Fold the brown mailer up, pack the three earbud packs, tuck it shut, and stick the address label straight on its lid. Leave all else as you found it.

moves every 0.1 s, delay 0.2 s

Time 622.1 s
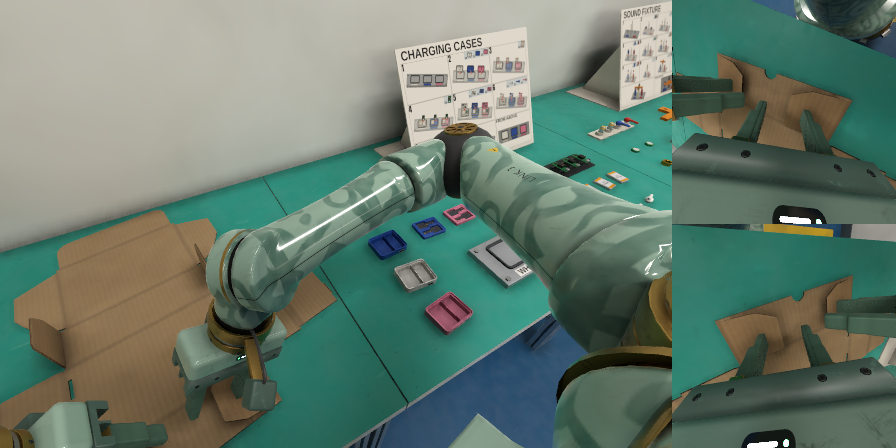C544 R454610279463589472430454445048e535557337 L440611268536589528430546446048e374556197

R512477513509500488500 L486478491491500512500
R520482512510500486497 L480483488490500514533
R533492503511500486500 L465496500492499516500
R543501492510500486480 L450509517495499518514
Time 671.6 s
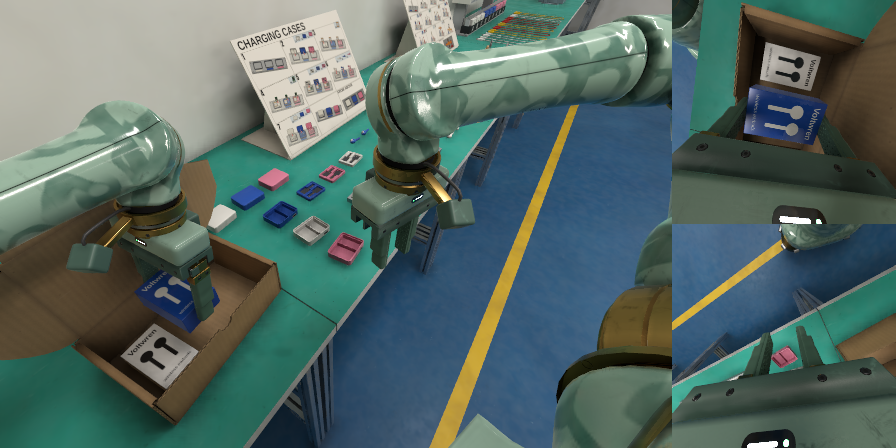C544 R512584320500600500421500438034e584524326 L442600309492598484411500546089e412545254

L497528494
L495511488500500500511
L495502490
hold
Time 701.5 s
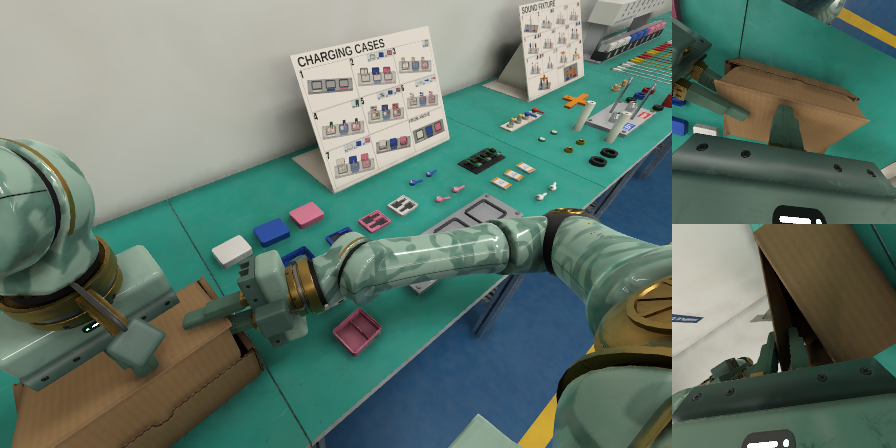C544 R453588295406518472525594475016e577576323 L446585282500600500429500429000e390527235

R522495506e520472501
R521495506e521485493
R523494505e525496484
R527493505e529499478
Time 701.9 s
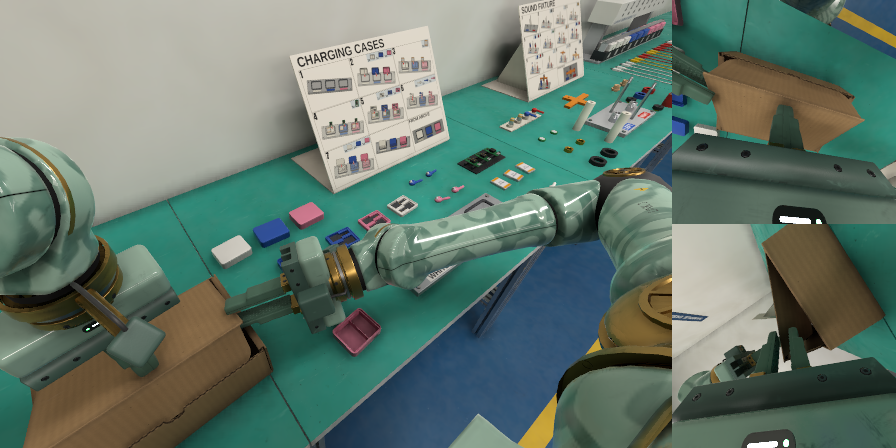C544 R463586299406518472525593474015e587564323 L446585281500600500429500429000e390527235

R526494504500499500500
R515496502
R504498500500499501500 L500502499
L500507499
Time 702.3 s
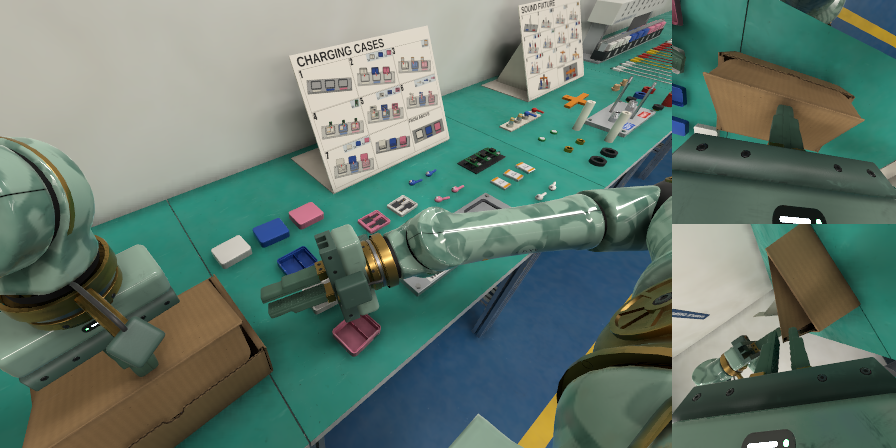C544 R472584301406519472526593475015e596562316 L446585281500600500429500429000e390527235

L500512500
L500513500
L500510500
R500499500 L500506499
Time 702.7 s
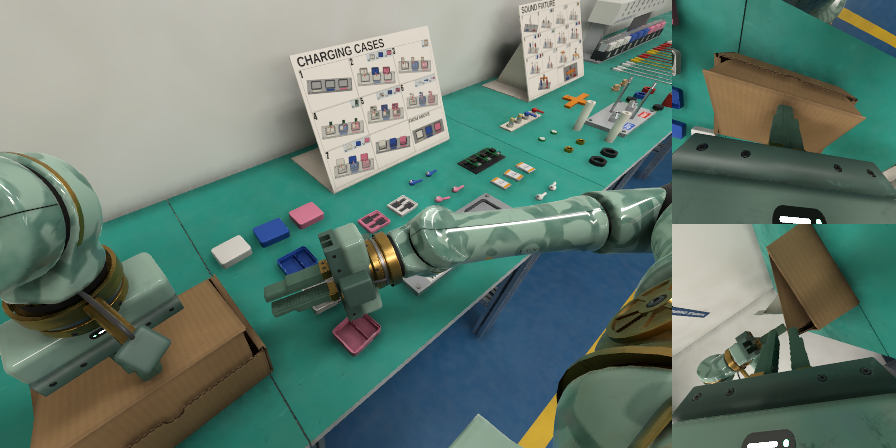C544 R473584301406518472525593475015e597563315 L446589282500600500429500429000e390530235

hold
hold
L499506500
L499512500
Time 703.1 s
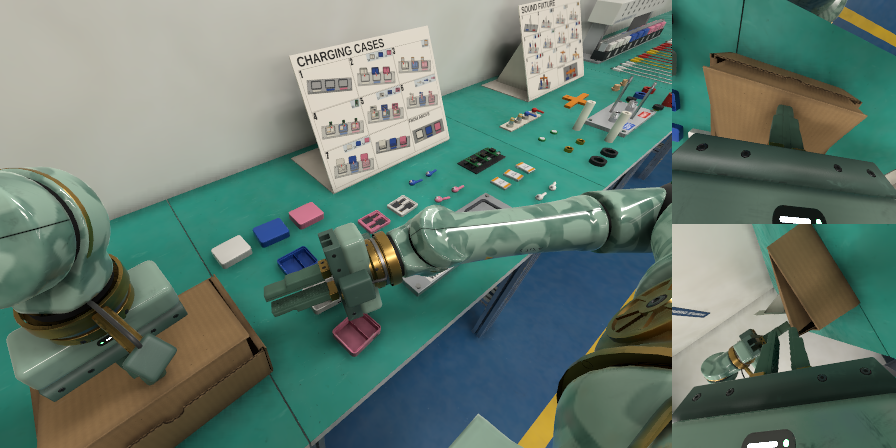C544 R472584301406518472525593475015e597563315 L446590281500600500429500429000e390531236

L500514500
L500513500
L500514500
L500514500e499514500
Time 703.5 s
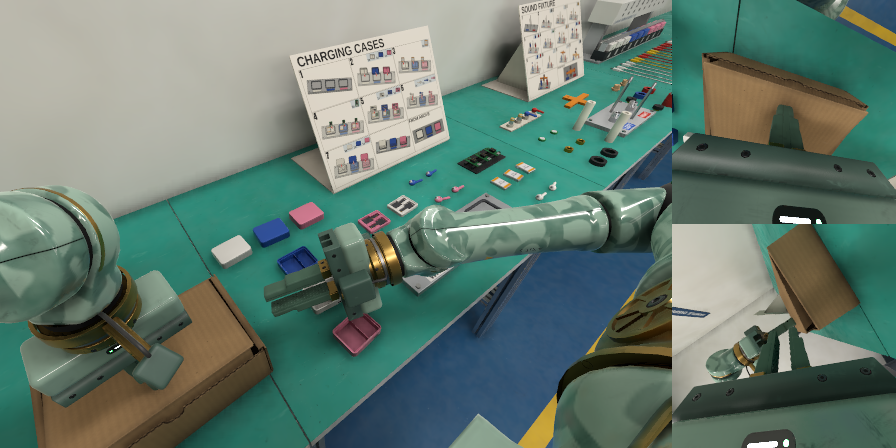C544 R473584301406518472525593475015e597563315 L446595281500600500429500429000e390533236

L500509499
hold
hold
R499500506497503493500 L500497499
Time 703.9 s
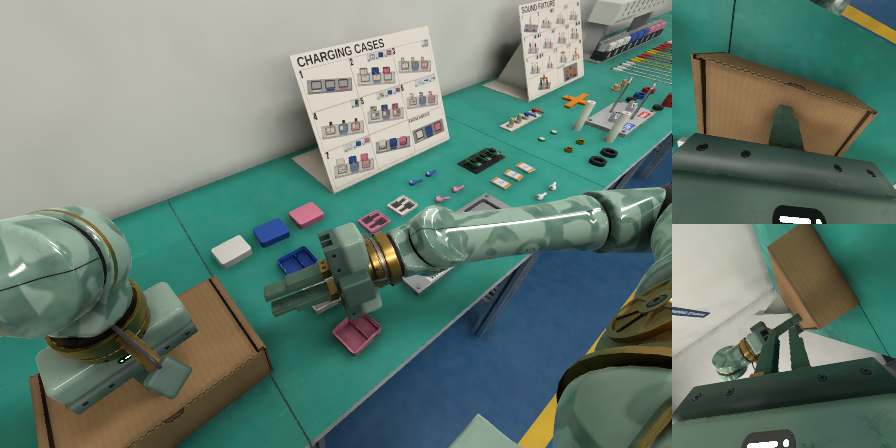C544 R472584301406518472525593475015e597563316 L445599282500600500429500429000e389538236

R498500512494506486500 L500492499
R498498515493507484500 L500488500
R499498515492508482500 L500484500
R504498518489511476500 L501474500
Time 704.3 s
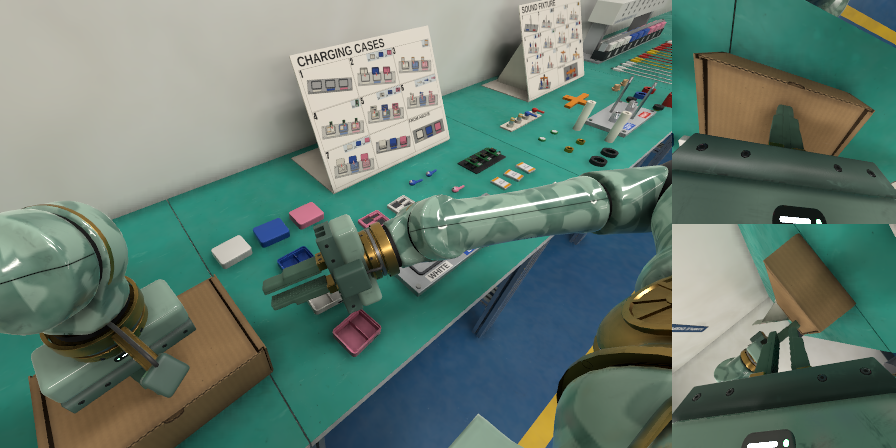C544 R471584305408530475538587467015e595555320 L446596281500600500429500429000e390535236

R510495520487514471500 L501467499
R516488517486514469500 L501477499
R521483512485514468500
R525481507485513468500
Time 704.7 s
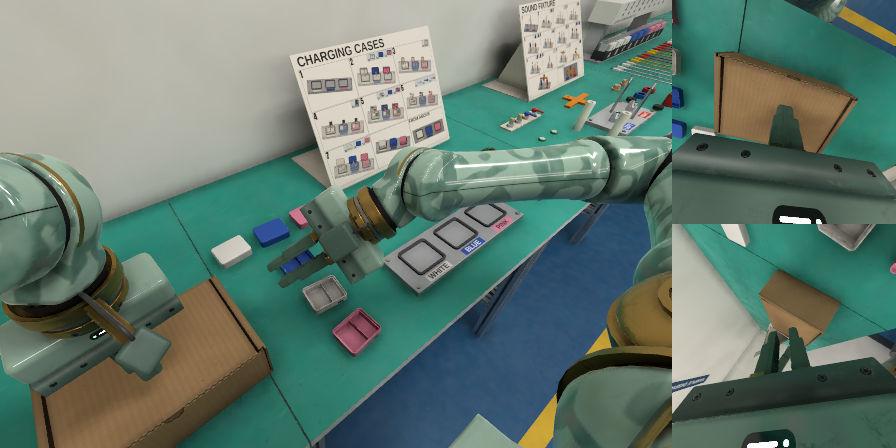C544 R475582312423561482560560446015e591550324 L446586281500600500429500429000e390527235

R528484504485513469500
R531494505485513469500
R530503506486511471500e486488509
R519504504491506482500
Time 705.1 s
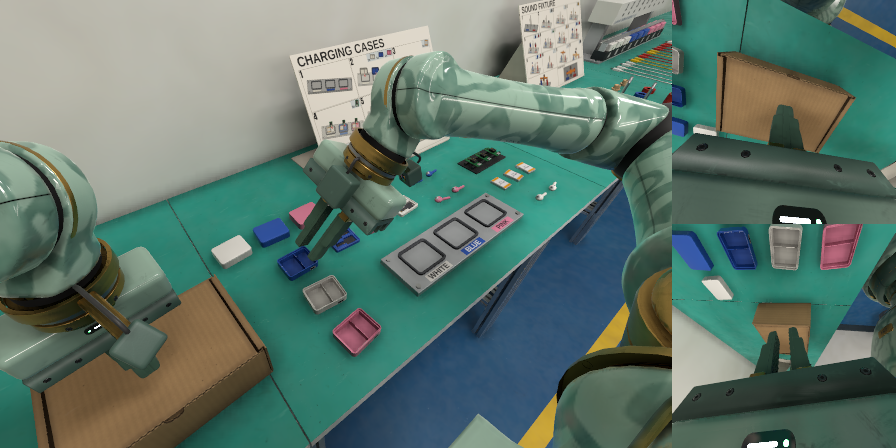C544 R487576316454586479565516425015e584545329 L446586281500600500429500429000e390527235

hold
hold
R500500498
hold
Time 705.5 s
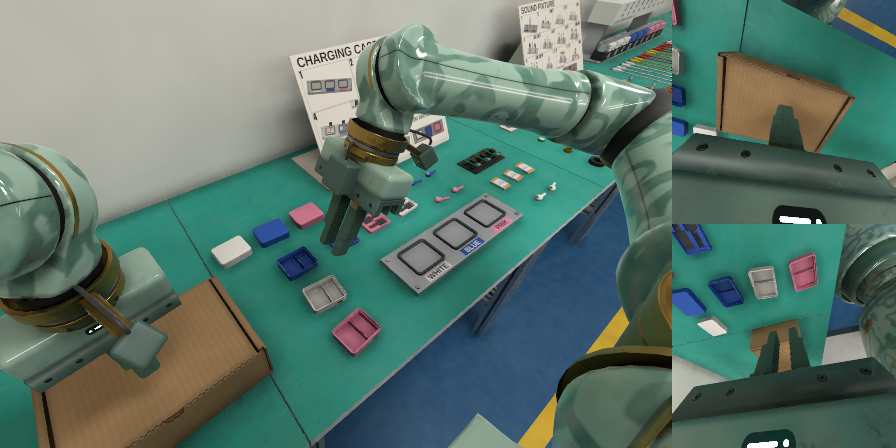C544 R491578317467591474562501421015e582543330 L446586282500600500429500429000e390527235

hold
R500500499
R500501499
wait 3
B500501504
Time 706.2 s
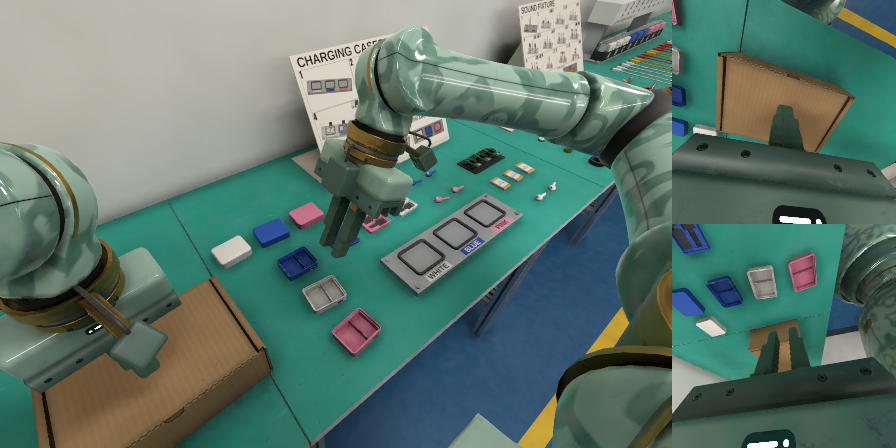C544 R491578317467591474562501421015e582544330 L446586282500600500429500429000e390527235

B500502513
B499503526
B498505540
B498507551
B497508561
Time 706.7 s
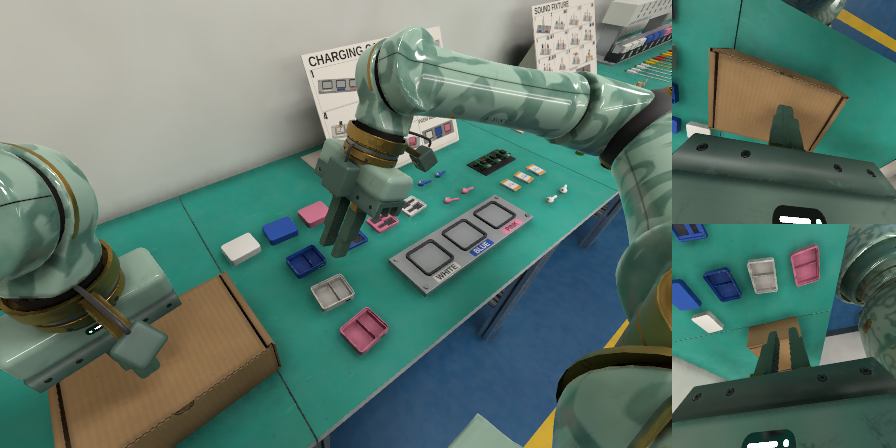C544 R491578317466591474562501421015e581544330 L446586281500600500429500429000e390527235

B497509568
B497509573
B497510577
B496510576
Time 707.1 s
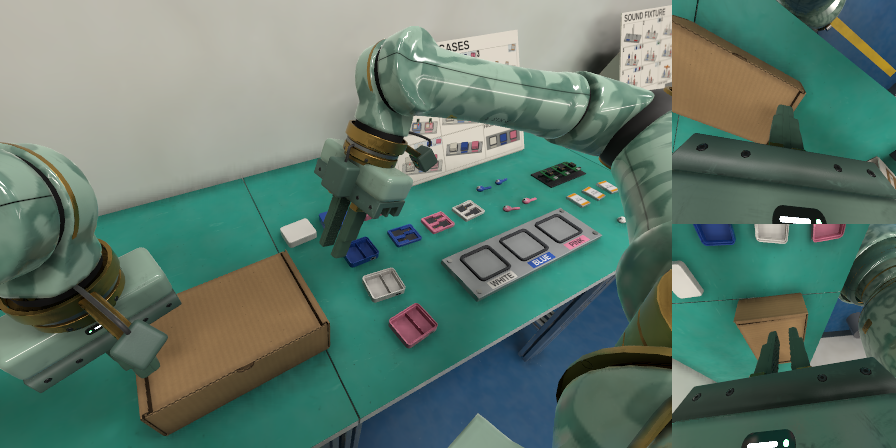C544 R491578317467591474562500421015e577544331 L446586282500600500429500429000e389527231

B497510573
B497509568
B497508561
B498506552
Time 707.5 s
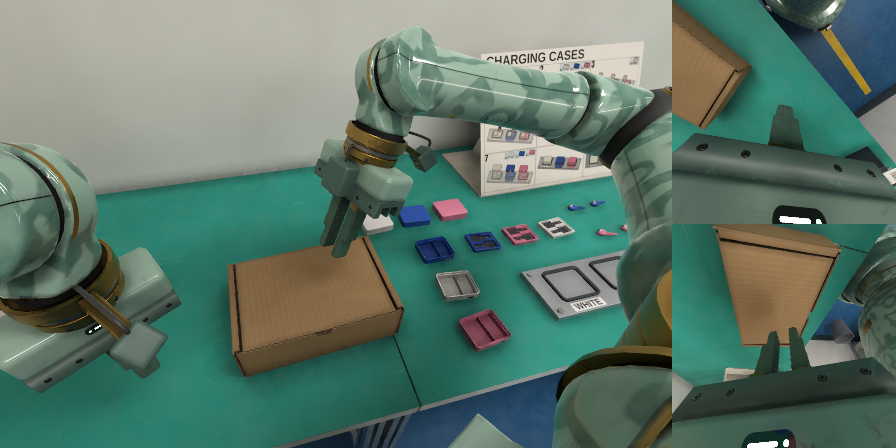C544 R491578317467591474562500422015e582544330 L446586282500600500429500429000e390527235

B499505540
B499504528
B499502515
hold
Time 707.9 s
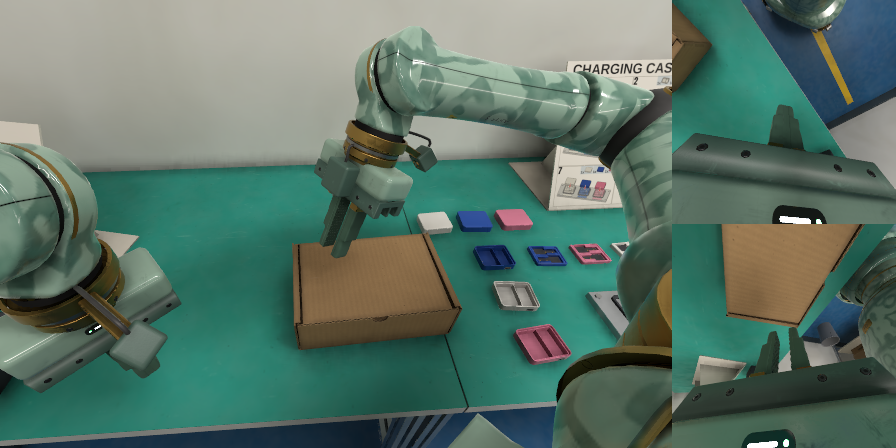C544 R491578317467591474562500421015e580544330 L446586282500600500429500429000e390527234

hold
hold
hold
hold
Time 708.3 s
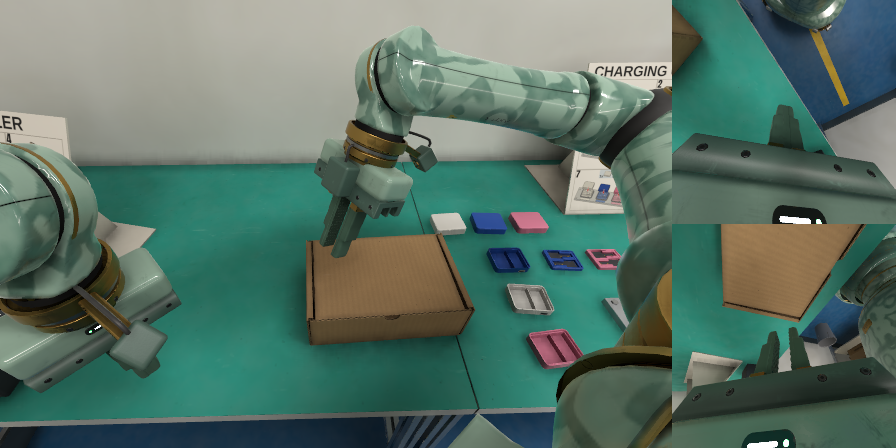C544 R491578317467591474562500421015e581544330 L446586282500600500429500429000e390527235

hold
L497500499501500499534
L477501496507499494500
L455501493513498488500
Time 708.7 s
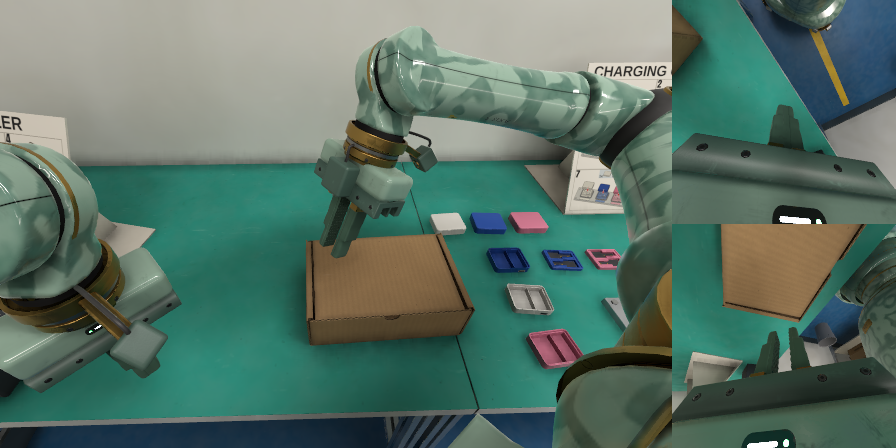C544 R491578317467591474562501421015e582544330 L446586282500600500429500429000e390527235

L443501491516498485500
L443501491516498485500
L444501492516498486500
L444500492516498486500
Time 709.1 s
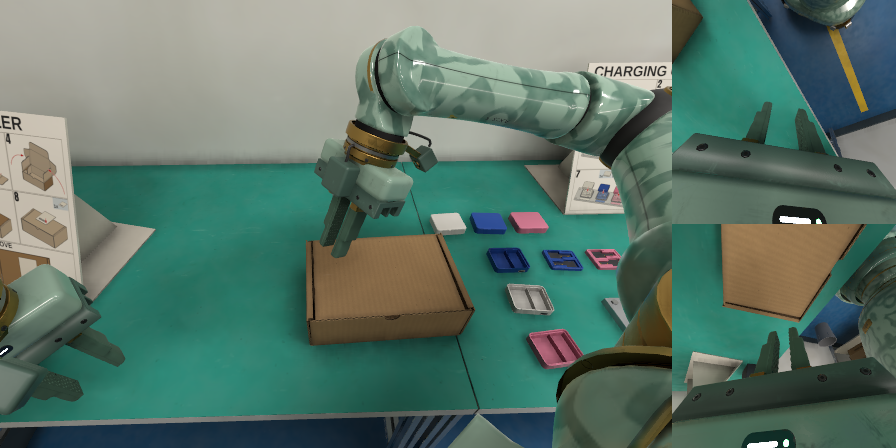C544 R491578317467591474562500421015e582544330 L430586279515598516432522430034e377538214

L443500491516498486500
L443500491517498485500
L443499492517498486500
L443498492516498486500
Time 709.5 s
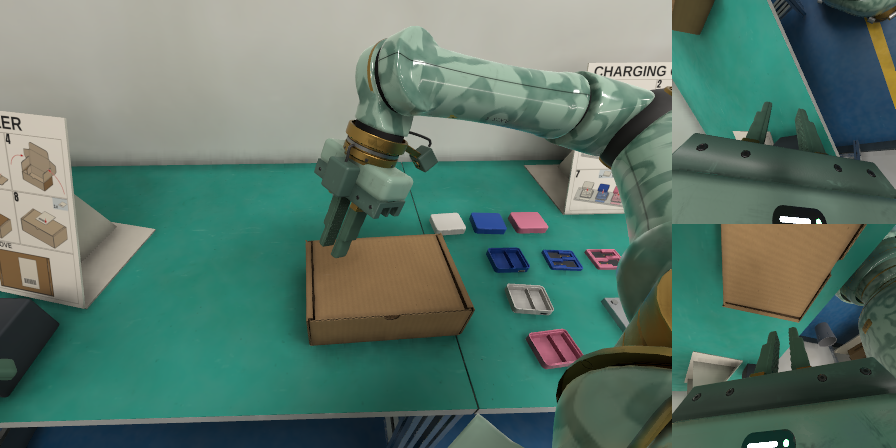C544 R491578317466591474562501421015e582544330 L403587275536584542444555438034e373550179

L443498492516498486500
L442498491517498485500
L443497491517498486500
L446497492516498487500e503521513
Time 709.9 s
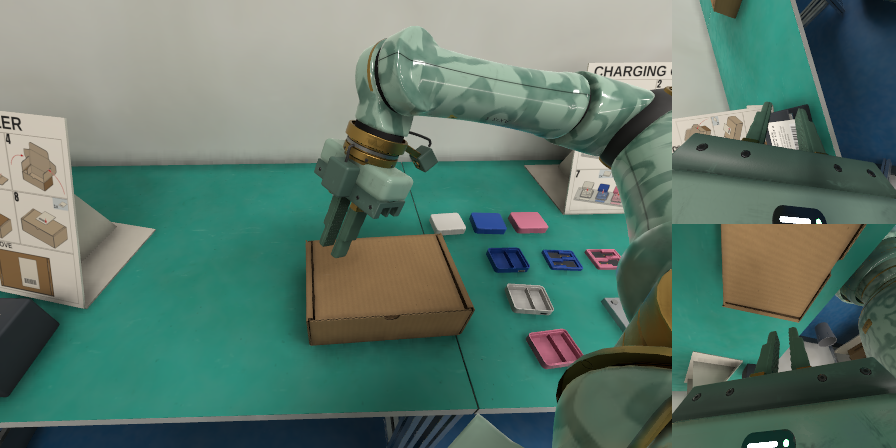C544 R491578317466591474562501421015e582544330 L378586272550562561461579453034e375555170

L467498495510499492500e502518513
hold
L501499501500500500500
L502499501500500500500
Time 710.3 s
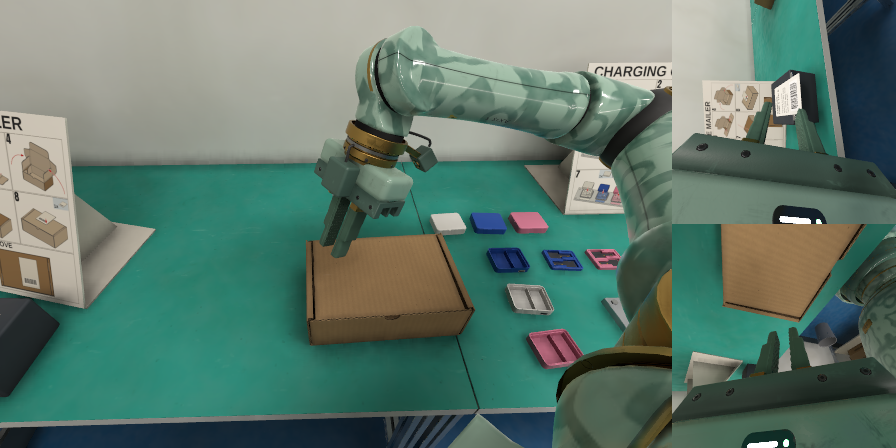C544 R491578317467591474562500421015e582543330 L359585268556541572475591468034e376561174

L501500500
L501501500501500499500
L502508502507500495500e507524506
L503517503514500490500e516547514
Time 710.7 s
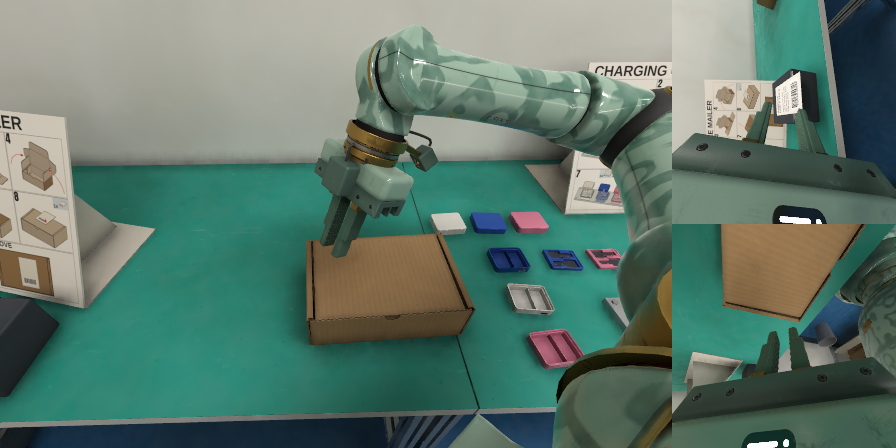C544 R491578317467591474562501421015e582543330 L359585269556540572475591468034e376561174

L502523503517500486500e522555521
L502522504517499486500e524550527
L506519508514499488500e522538527
L511514512511500492500e517525524
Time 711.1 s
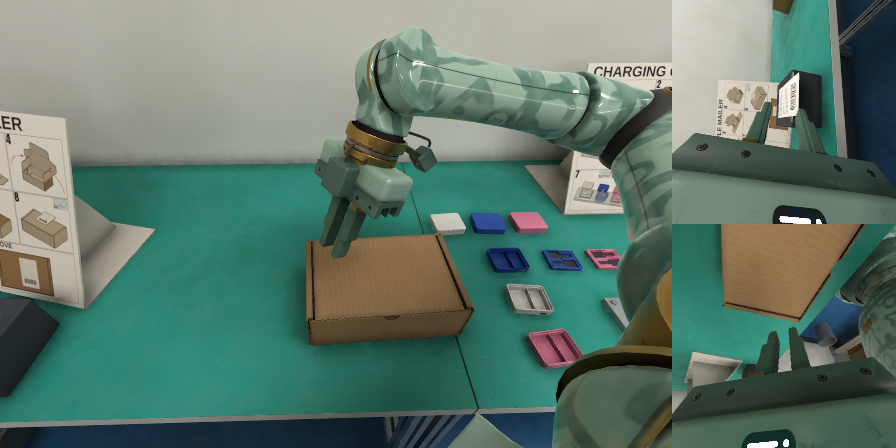C544 R491578317467591474562500421015e582544330 L360592270560517578490599487034e384581182

L515509518506500496500e514518519
L516505520502500499466e512513514
L511501513500500500500e507508508
hold
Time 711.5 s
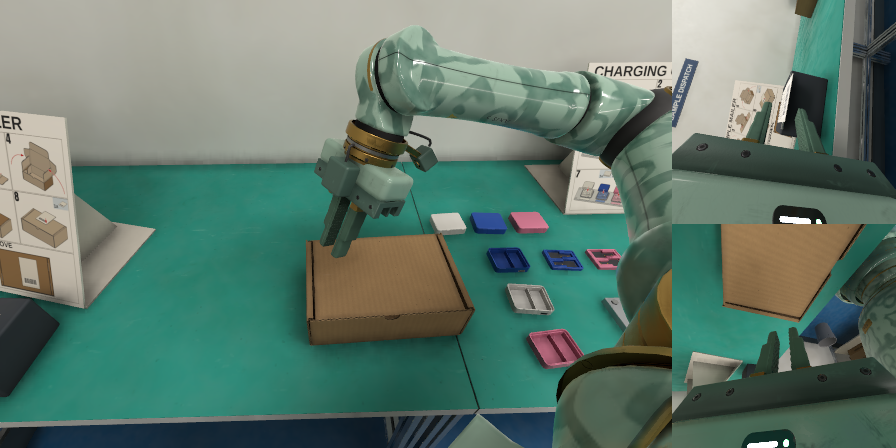C544 R491578317467591474562501421015e582543330 L364598276561500580500600500034e390590191

hold
hold
hold
L500494498e502502500
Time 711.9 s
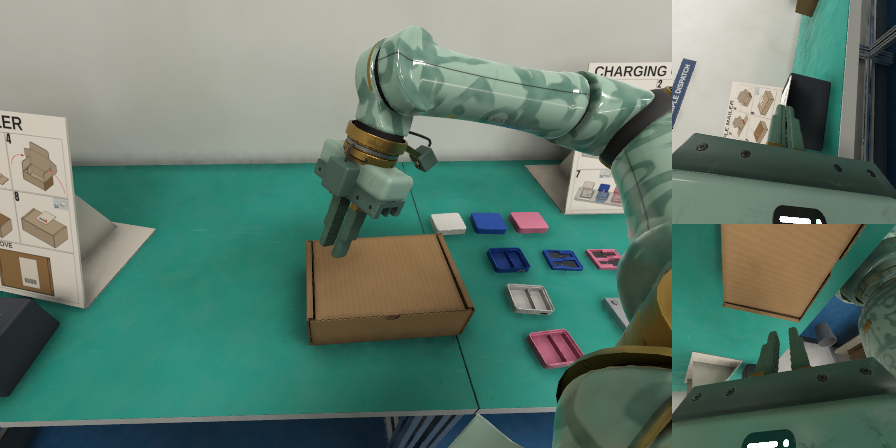C544 R491578317467591474562500421015e582544330 L366598278561500579500600500000e391591191

L500487496e503503498
L500481490e503504493
L500478484e502503489
L499474480e500500483
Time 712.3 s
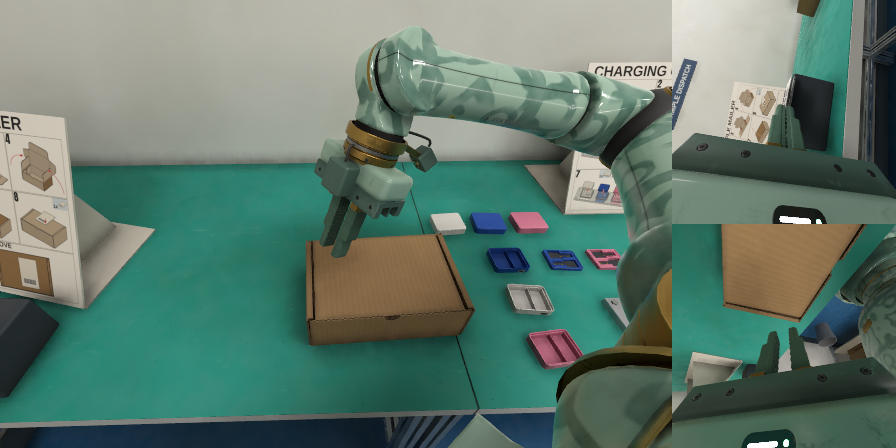C544 R491578317467591474562500421015e582544330 L366594277561500580500600500000e391592190

L501471476500499500500
L512476473500492499500
L523482471501484499500
L530485469501480500500e546527445
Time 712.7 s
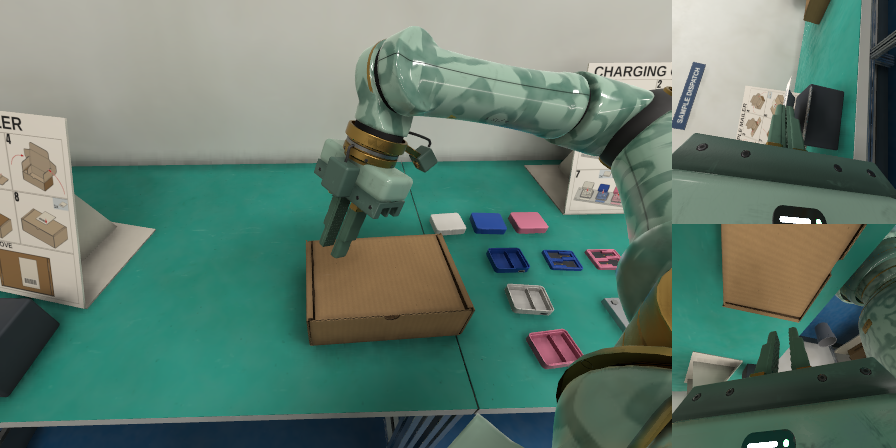C544 R491579317467591474562500421015e582544330 L366584268559501581500600499000e394594178

L530485469501479500500
L529486469501479500500
L528486469501480500500
L529486468501480500500
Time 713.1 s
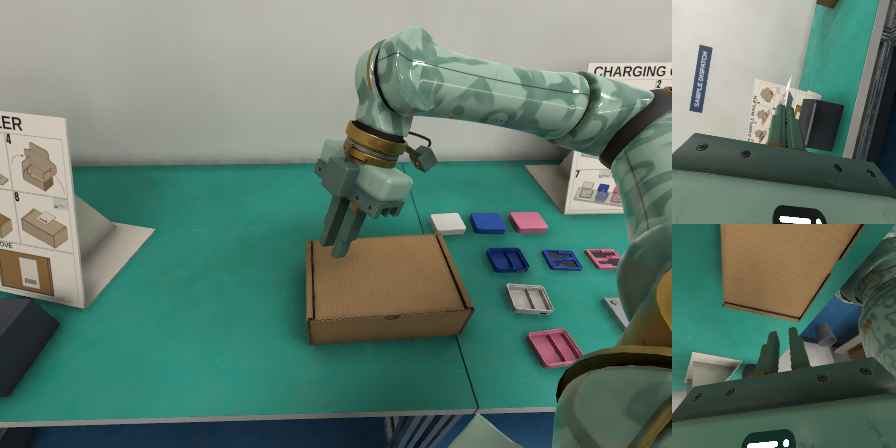C544 R491579317467591474562500421015e582544330 L378577255532501595500600499000e414603156

L527487470501481500500
L517491481501488500500
hold
hold
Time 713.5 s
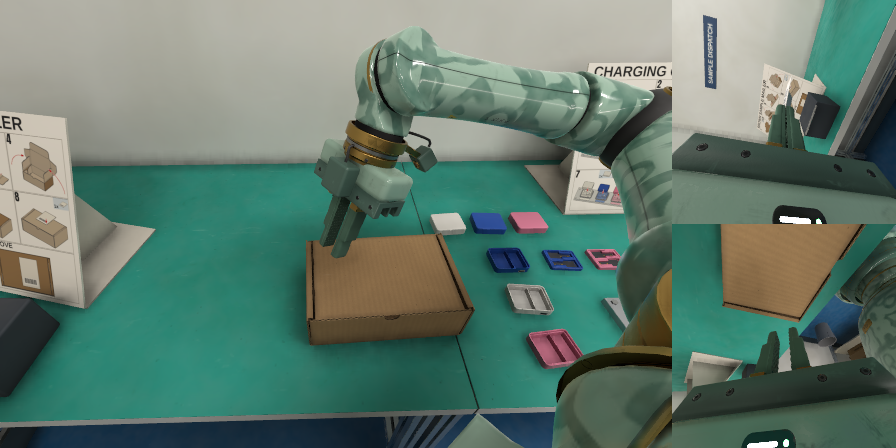C544 R491578317466591474562500421015e581544330 L390572243505500600499600500000e436605145

hold
L501500499500500500500 B500500499
B498497490
L500500500 B496492474
